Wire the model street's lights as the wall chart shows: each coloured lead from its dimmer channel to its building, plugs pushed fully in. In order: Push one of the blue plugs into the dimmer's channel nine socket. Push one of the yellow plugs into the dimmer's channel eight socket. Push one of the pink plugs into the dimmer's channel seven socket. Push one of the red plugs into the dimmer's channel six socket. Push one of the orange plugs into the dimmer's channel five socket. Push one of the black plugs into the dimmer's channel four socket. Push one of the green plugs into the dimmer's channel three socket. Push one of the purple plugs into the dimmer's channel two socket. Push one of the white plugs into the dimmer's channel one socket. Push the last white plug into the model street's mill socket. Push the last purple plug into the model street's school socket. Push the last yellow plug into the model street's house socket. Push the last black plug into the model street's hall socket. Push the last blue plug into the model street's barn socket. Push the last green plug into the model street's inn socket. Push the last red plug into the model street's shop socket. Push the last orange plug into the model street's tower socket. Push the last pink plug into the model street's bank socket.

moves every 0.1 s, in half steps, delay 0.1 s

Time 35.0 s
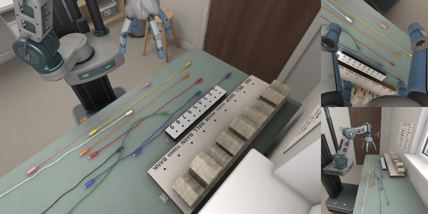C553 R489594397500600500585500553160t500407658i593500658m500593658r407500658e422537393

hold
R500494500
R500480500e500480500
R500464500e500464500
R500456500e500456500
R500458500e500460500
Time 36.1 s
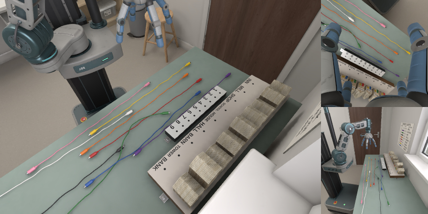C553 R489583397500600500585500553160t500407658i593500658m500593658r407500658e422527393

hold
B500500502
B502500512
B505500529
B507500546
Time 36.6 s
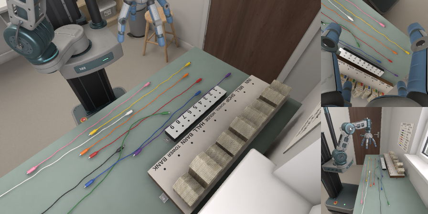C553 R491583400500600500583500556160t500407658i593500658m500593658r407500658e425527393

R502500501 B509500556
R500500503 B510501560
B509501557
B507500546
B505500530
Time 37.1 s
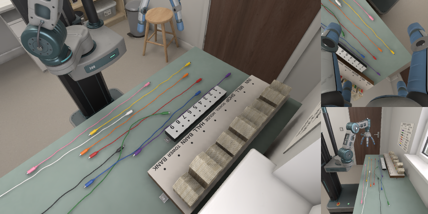C553 R503583419500600500569500572160t500407658i593500658m500593658r407500658e440527398

B502500512
R500500497
hold
hold
hold
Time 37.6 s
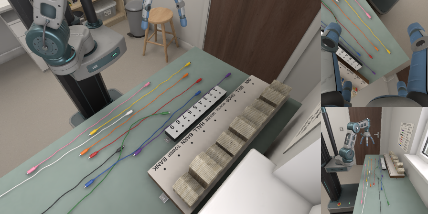C553 R504583420500600500568500574160t500407658i593500658m500593658r407500658e441527398

hold
R502506496500506500500t500506500i494500500m500494500r506500500
R505512490500514503500t500512500i488500500m500488500r512500500
R508518485500522503500t500511500i489500500m500489500r511500500
R511522482500528503500t500511499i489500499m500489499r511500499
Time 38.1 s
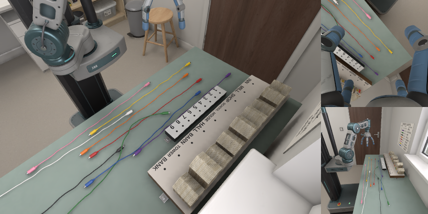C553 R505586418499600500575501567146t500418658i583500658m500583658r417500658e442528398

R510526478501532504500t500511500i489500500m500489500r511500500
R513530475501534504500t500511500i489500500m500489500r511500500
R514534474501536504500t500512500i489500500m500488500r511500500
R513532475501538504500t500511500i489500500m500489500r511500500
R513530475501538504500t500512500i489500500m500489500r511500500
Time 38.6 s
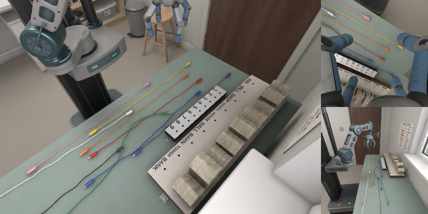C553 R508594412494600502592504539111t500436658i567500658m500566658r433500658e445532396

R514530474503538506500t500512500i489500500m500489500r511500500
R514530474504536504500t500512500i489500500m500489500r511500500
R514532474503536503500t500512500i488500500m500488500r512500500
R511532474503538503500t500512500i488500500m500488500r512500500
R511530474503538503500t500512500i488500500m500488500r512500500
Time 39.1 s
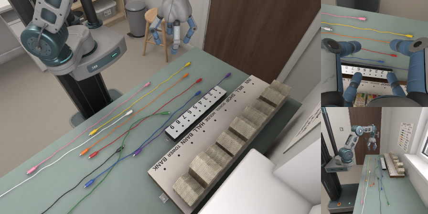C553 R511603405491599508600508504075t500455658i550500658m500549658r450500658e448533392

R514530474504536502500t500513500i487500500m500487500r513500500
R513532475504536502500t500513500i487500500m500487500r513500500
R513530475504536502500t500513500i487500500m500487500r513500500
R513530475504538502500t500511500i487500500m500487500r513500500
R514532474504538502500t500506500i487500500m500487500r513500500
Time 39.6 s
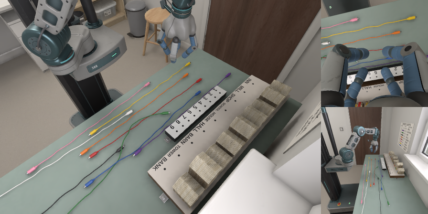C553 R515611398493599514595511470036t500475658i530500658m500530658r470500658e451535388

R511532474504536502500t500504498i495500498m500495498r505500498
R511532474506536500500t500511495i485500493m500485493r515500493
R511532474506538500500t500503499i494500498m500494498r506500498
R511532474506538500500t500506497i488500495m500488495r512500495
R513530475506536500500t500509495i483500492m500483492r517500492e502514482
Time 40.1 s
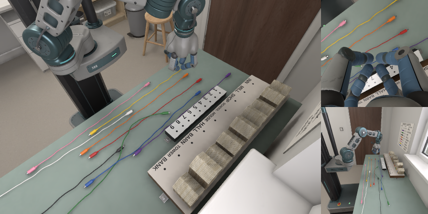C553 R518620391497598521578515440013t500484655i516500654m500516654r484500654e453537384

R511530474506536500500i485500492m500485492r515500492e500514482
R511532474504538499500t500494504i507500504m500507504r493500504e499512484
R513532475504538499500t500491505i511500506m500511506r489500506e498512486
R511532477504536499500t500492504
R511532474506538497500
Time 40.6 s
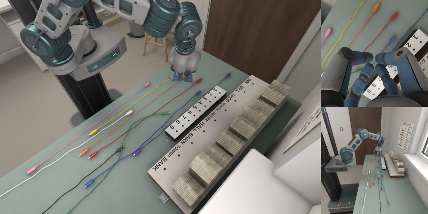C553 R522629385505597525553519417020t500481657i519500656m500519657r481500656e454541379

R511534477506538497500m500502501
R511534485504538496500
R509536495503536497500
R507538502503536497500
R507538505504536496500
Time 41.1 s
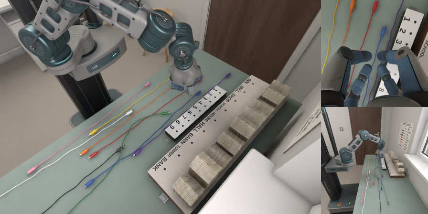C553 R525639382516595526521522405022t500479657i521500657m500521658r479500657e454543377

R507532507503532495500
R505526506502524496500
R504520504501518499500
R503514503501514499500
R500510503501510499500
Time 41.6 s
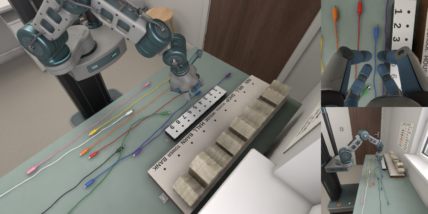C553 R527646383524594524501524403023t500479657i521500657m500521658r479500657e453544379

R500506503
R501504501500502500500
hold
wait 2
R501500501
R504502504
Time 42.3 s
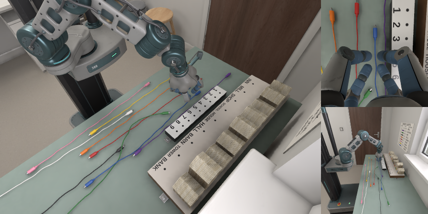C553 R527647383525594523498524403023t500479657i521500657m500521658r479500657e454544379

R508504506
R508506506
R508506506
R507504507
R507504507
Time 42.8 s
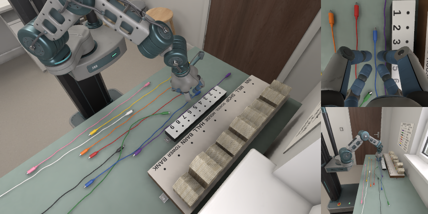C553 R529648385525594523498524403023t500479657i521500657m500521658r479500657e456545380

R507504507
R508506506
R508506506
R508504506
R508504506
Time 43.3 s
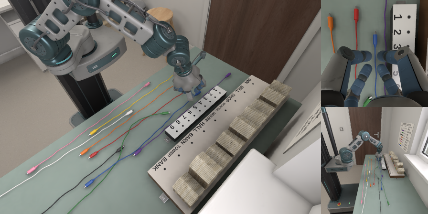C553 R531649387525594523498524403023t500479657i521500657m500521658r479500657e458546380

R508504506
R508504506
R507504507e503512503
R507506507e498510504
R507506507e505508503
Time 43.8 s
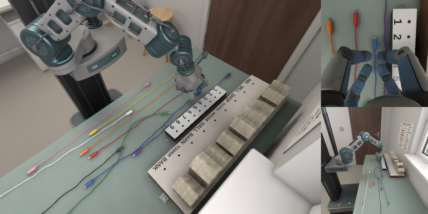C553 R533650389525594523498524403023t500479657i521500657m500521658r479500657e459548381

R508504506e505502503
R508504506
R508506506
R508506506
R508504506
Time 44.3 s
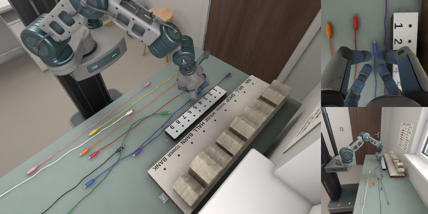C553 R535652390525594523498524403023t500479657i521500657m500521658r479500657e461549382

R507504507
R507506507
R507506507
R508504506
R508504506
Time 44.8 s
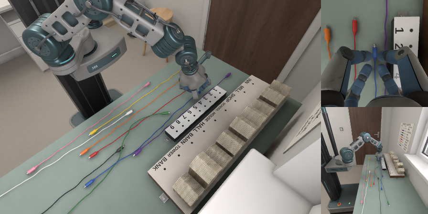C553 R537653392525594523498524403023t500479657i521500657m500521658r479500657e464550383

R508504506
R508506506
R508506506
R507506507
R505508506
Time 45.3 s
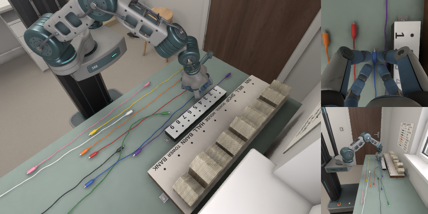C553 R539655394525594523498524403023t500479657i521500657m500521658r479500657e466552384

R507508505
R507508505500502500500
R504508504
R501510504
R501510501
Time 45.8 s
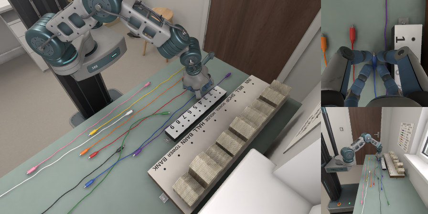C553 R541657395525594523497524403023t500479657i521500657m500521658r479500657e467553384

R501510501
R501508501
R501508501
R500508500
R500508500
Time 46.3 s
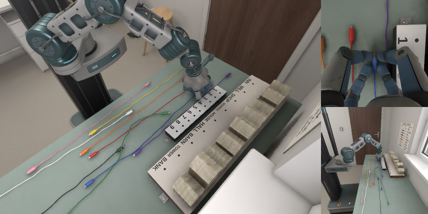C553 R541660396525594523497524403022t500479657i521500657m500521658r479500657e469554384

R500508500
R500500500
hold
hold
hold
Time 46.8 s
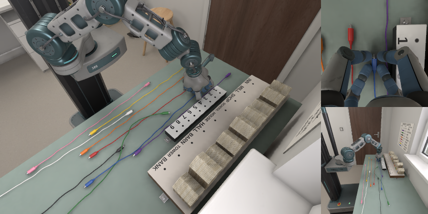C553 R541660396525594523497524403022t500479657i521500657m500520657r479500657e469554384

Rm500501500
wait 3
R500498500499500499500t500505500i495500500m500496500r504500500
hold
Rt500505500i495500500m500496500r505500500
Rt500505500i495500500m500495500r505500500
Rt500505500i495500500m500495500r499500500
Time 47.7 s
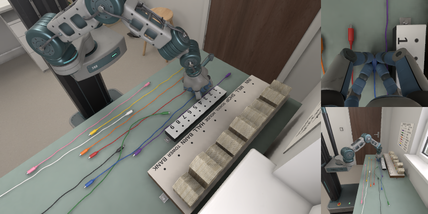C553 R541659396526594522498524403014t500485657i516500657m500518658r483500658e468554385

Rt500505500i495500500m500500499r499500500
Rt500505500i495500500m500501499r499500499
Rt500505500i494500500
Rt500505499i493500499
Rt500506496i490500494m500491496r509500496
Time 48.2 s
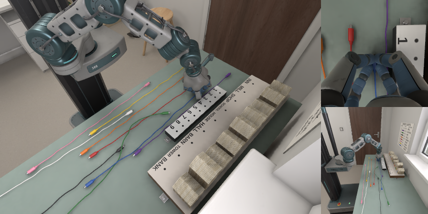C553 R541659396526594522498524403008t500490659i511500659m500518657r482500658e468554385

Rt500508495i488500493m500489495r512500495
Rt500509495i487500492m500489495r512500495
Rm500490496r510500496
R500502500t500510495i486500492m500489495r511500495
Ri484500491m500488494r513500494
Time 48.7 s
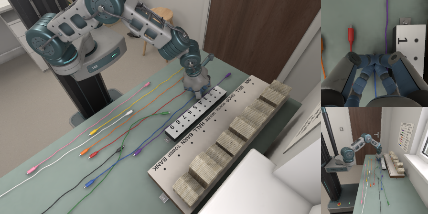C553 R541659396526594522498524403003t500491658i510500658m500513656r486500656e468554385

Rt500511494i483500490m500487493r514500493
Rt500512493i482500489m500486492r515500492
R500502500i481500489m500485492r516500492
R500500500t500513493i480500488m500483491r517500491
R500496500t500514492i479500487m500482490r518500490
